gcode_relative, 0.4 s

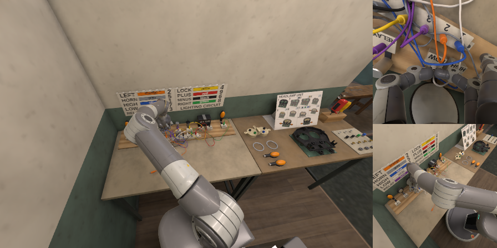R 774 -23 64, 15 1 -99, -12 99 0, 0, tips 0 -14 157, 30 100 174, 0 9 159, -30 100 174. Base. Camera 11 123 889, 64 -29 -71, -41 -91 0

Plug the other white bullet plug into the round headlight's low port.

G91 G1 X1.6 Y-0.4 Z8.4
